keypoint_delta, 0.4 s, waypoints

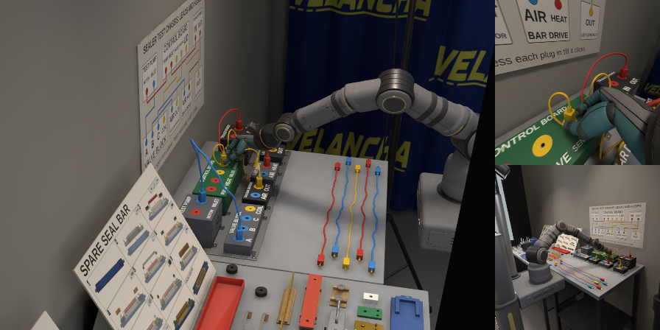R -28 892 1824, -66 72 -21, -27 3 96, 4, tips 17 27 104, 14 51 105, 6 37 56. Base. Camera 969, 2 44 90, 100 -3 0

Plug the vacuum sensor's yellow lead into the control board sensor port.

R498501500505499486497501512t494491500i499509500m499500506 B500500500
